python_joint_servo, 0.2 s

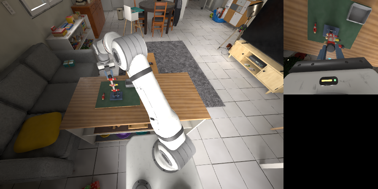R joints -31 42 75 0 63 -166, 609 336 1040, 0 0 -100, 30 -95 0, 28. Torso joints 556. Base. Camera -2 144 1580, 60 -6 -80, -9 -100 0
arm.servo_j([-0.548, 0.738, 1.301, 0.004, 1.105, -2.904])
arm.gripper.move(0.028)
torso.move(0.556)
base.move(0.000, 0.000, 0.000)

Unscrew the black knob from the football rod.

arm.servo_j([-0.547, 0.737, 1.300, 0.003, 1.107, -2.905])
arm.gripper.move(0.043)
